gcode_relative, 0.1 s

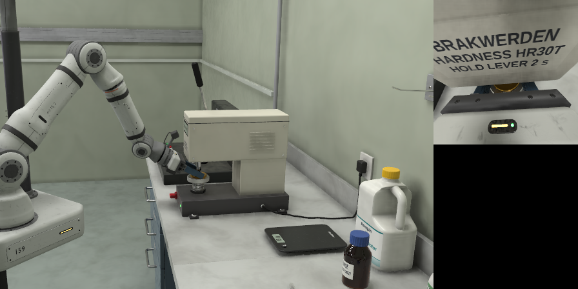R 298 609 135, 63 62 -47, 70 -71 0, 58. Camera 1273 -767 662, -53 81 -24, 83 55 2

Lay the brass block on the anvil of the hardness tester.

G91 G1 X0.0 Y0.0 Z0.0 A0.0 B0.0 C0.0 S76.4
